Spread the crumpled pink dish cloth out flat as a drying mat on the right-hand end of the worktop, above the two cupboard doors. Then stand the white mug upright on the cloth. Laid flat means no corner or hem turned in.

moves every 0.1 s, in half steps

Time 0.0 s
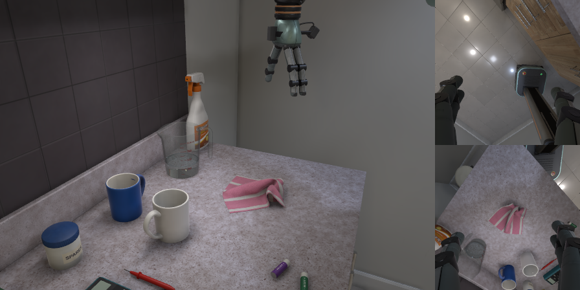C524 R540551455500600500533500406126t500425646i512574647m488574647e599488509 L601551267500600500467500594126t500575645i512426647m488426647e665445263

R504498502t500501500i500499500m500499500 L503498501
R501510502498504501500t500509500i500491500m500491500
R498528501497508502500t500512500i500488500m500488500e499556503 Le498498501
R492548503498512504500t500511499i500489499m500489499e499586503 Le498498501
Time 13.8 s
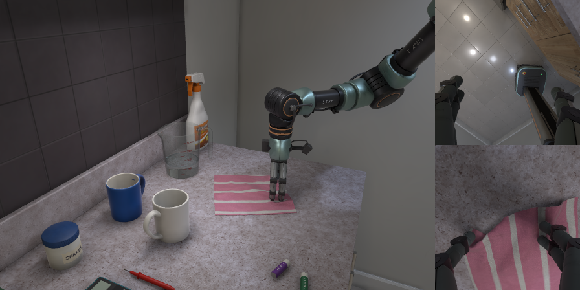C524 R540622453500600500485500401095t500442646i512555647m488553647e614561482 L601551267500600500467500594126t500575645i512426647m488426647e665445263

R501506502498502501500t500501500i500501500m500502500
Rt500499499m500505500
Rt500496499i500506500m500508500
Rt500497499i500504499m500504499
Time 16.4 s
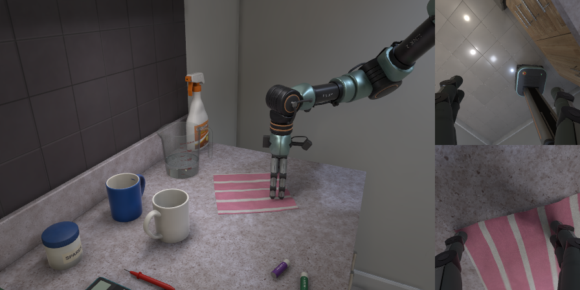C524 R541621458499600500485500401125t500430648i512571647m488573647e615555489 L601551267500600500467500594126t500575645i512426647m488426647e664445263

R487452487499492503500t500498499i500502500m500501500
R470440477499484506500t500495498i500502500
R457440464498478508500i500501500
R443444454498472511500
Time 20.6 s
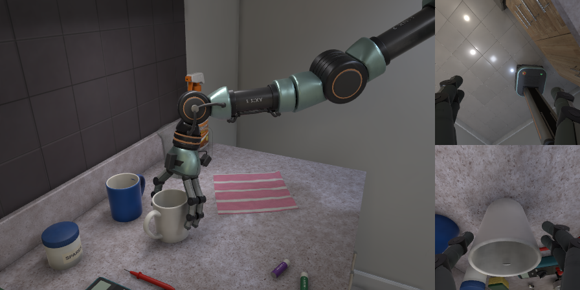C524 R475611406479595476575500434098t500442645i512557647m488557647e565541432 L601551267500600500467500594126t500575645i512426647m488426647e665445263

Ri500488500m500488500
Rt500506500i500488500m500488500
Rt500497500i500499500m500499500
Rt500500501i500497500m500497500
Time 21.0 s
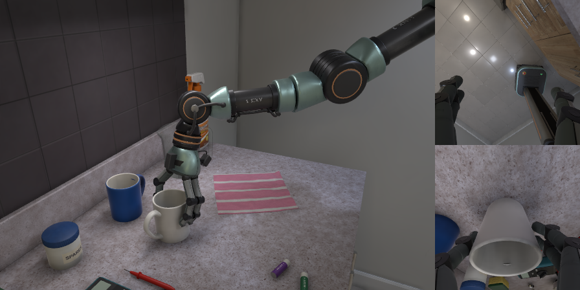C524 R474611407479595476575500434077t500450646i512544647m488544647e565541432 L601551267500600500467500594126t500575645i512426647m488426647e665445263

Rt500516500i500486499m500485499
Rt500529496i500476496m500476496
Rt500529495i500476496m500477496
Rt500531494i500475496m500476496
R504494502
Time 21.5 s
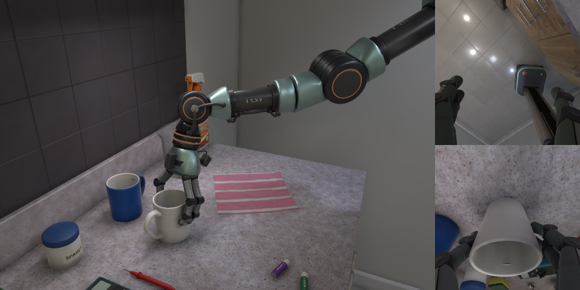C524 R474611406479595476575500434070t500454646i512540646m488540646e565541432 L601551267500600500467500594126t500575645i512426647m488426647e665445263

R507488503
R510478508m500475495
R516468513
R528464524
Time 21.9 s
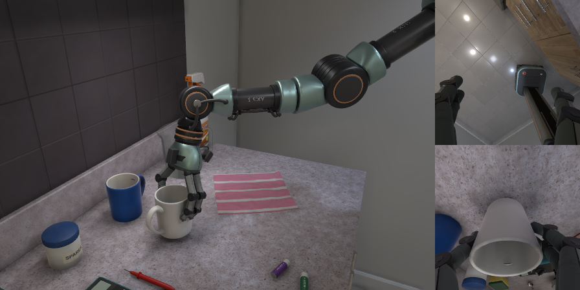C524 R476608408479595476575500434070t500454646i512541647m488540647e567545434 L600551267500600500467500594126t500575645i512426647m488426647e665445263

R539462537
R553468547
R561476556
R570486562
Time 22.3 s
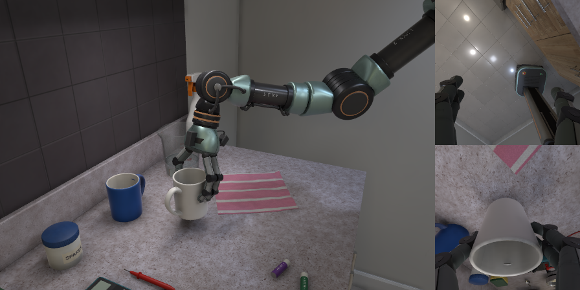C524 R486602417479595476575500434070t500454646i512541647m488540647e577555445 L601551267500600500467500594126t500575645i512426647m488426647e665445263

R572490565
R573494567
R574496568
R574496568
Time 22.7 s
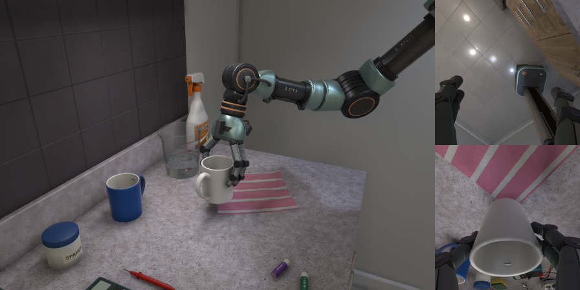C524 R502601431479595476575500434070t500454646i512541647m488540647e591560465 L601551267500600500467500594126t500575645i512426647m488426647e665445263

R574496568498500501500
R571500563
R568508558
R555514547
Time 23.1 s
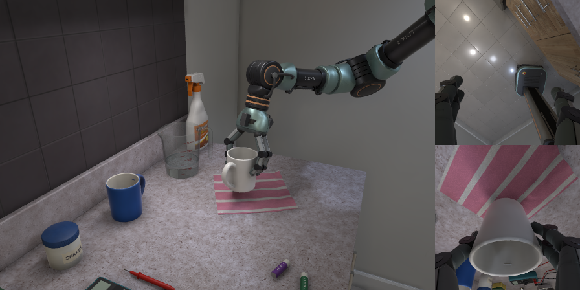C524 R517602445478594475575500434070t500454646i512541647m488540647e604552489 L601551267500600500467500594126t500575645i512426647m488426647e665445263

R544520538
R529520526
R518514517
R510506508
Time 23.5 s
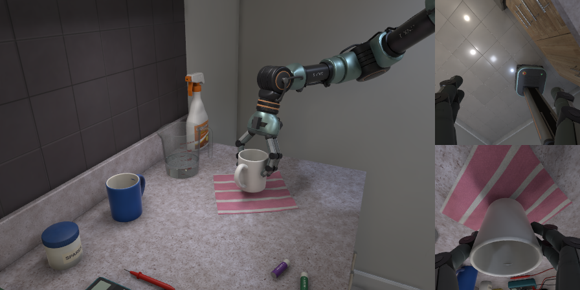C524 R524607451478594475575500434070t500454646i512541647m488540647e610544497 L601551267500600500467500594126t500575645i512426647m488426647e665445263

hold
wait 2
R503496501
hold
R504496499
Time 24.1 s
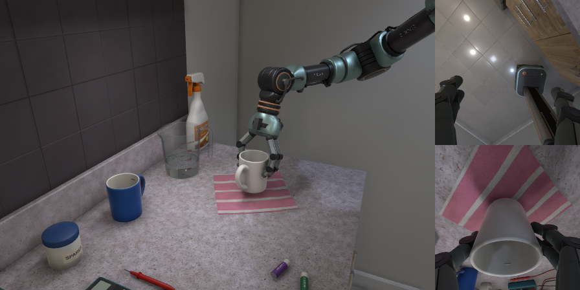C524 R524607452479595475575500434070t500454646i512541647m488540647e610544498 L601551267500600500467500594126t500575645i512426647m488426647e665445263

hold
hold
hold
R503500501
R503504501
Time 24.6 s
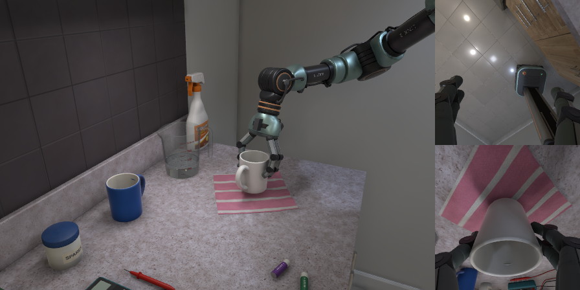C524 R524608452479595475575500434070t500454646i512541647m488540647e610544498 L601551267500600500467500594126t500575645i512426647m488426647e665445263

R503508501
R503508501
R503508501
R503506501
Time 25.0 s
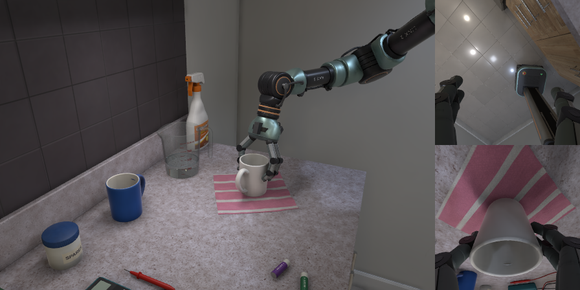C524 R525610452479595475575500434070t500454646i512541647m488540647e611546496 L601551267500600500467500594126t500575645i512426647m488426647e665445263

hold
hold
hold
R503500498t500515499i500487499m500487499
Rt500499500i500499500m500499500
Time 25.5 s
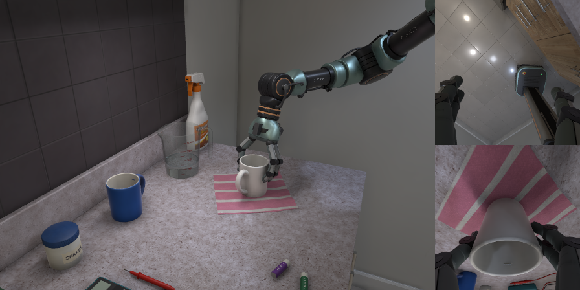C524 R524611451478594475575500434070t500454646i512541647m488541647e611547496 L601551267500600500467500594126t500575645i512426647m488426647e665445263

R503500501t500499500i500501500m500502500
Rt500498500i500503500m500503500
R504492502t500498500i500504500m500504500
R505482504t500493500i500510500m500510500
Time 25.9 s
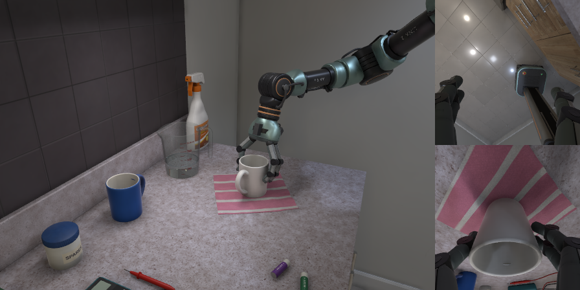C524 R525611451479594475575500434075t500450646i512543647m488543647e611547496 L601551267500600500467500594126t500575645i512426647m488426647e665445263

R507466507t500485500i500517500m500517500
R509452511t500483500i500520500m500520500
R513442513t500490500
R517438518t500496499
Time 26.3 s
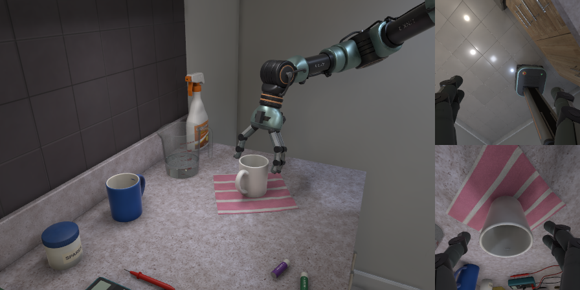C524 R526601454478594476575500434113t500434646i512564647m488564647e609534504 L601551267500600500467500594126t500575645i512426647m488426647e665445263

R522436522506498491500t500499500
R525430527513496479500
R526432528516496473500
R526436528516496473500
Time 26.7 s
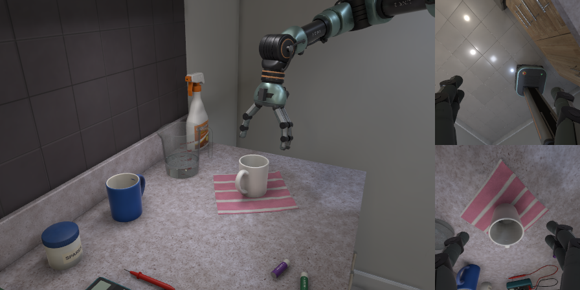C524 R531587459491598483576496436116t500433646i512566647m488566647e602511510 L601551267500600500467500594126t500575645i512426647m488426647e664445263

R523452523512498478500
R519464521509498484500
R513482513504498492500
R509492506
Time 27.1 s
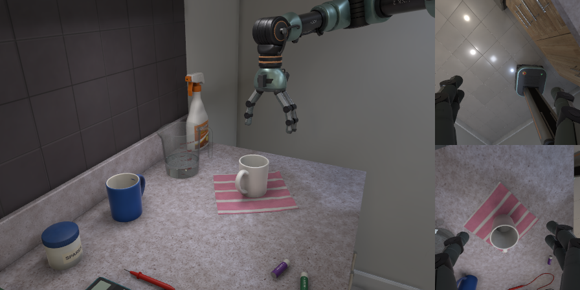C524 R534580463503599489577491437116t500432646i512566647m488566647e601511509 L601551267500600500467500594126t500575645i512426647m488426647e665445263

hold
hold
hold
R503498501
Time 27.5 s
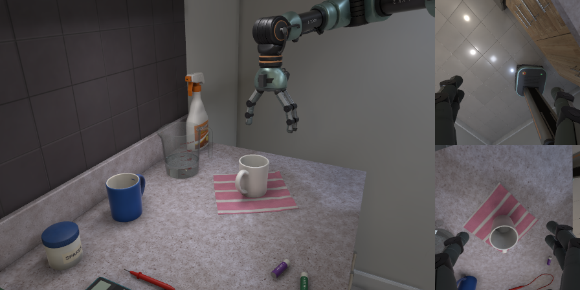C524 R534580463503599489577491437116t500432646i512566647m488566647e601509509 L601551267500600500467500594126t500575645i512426647m488426647e665445263

hold
hold
hold
hold
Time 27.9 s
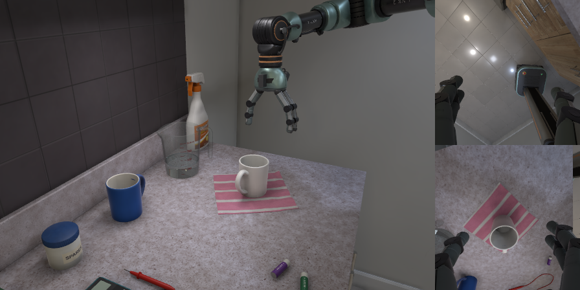C524 R534580463503599489577491437116t500432646i512566647m488566647e601510509 L601551267500600500467500594126t500575645i512426647m488426647e665445263

hold
hold
hold
hold
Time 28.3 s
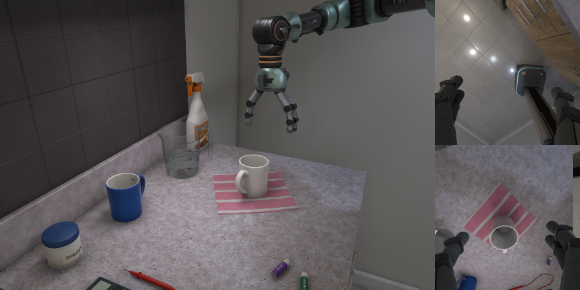C524 R534580463503599489577491437116t500432646i512566647m488566647e601510509 L601551267500600500467500594126t500575645i512426647m488426647e665445263

done
